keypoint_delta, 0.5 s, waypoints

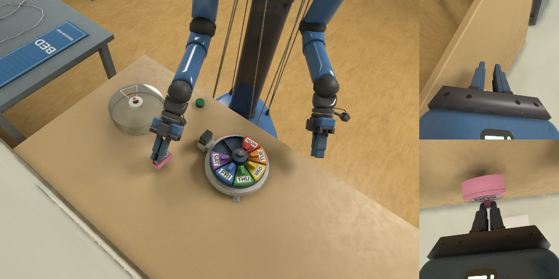R -119 803 412, -30 57 -76, 93 0 -37, 11. L 418 787 435, -5 60 -80, -2 -80 -60, 21. Base. Camera 1677, 6 85 52, 100 -7 0

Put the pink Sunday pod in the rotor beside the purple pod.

R556440522641500476622499511 L500500500 B499500500
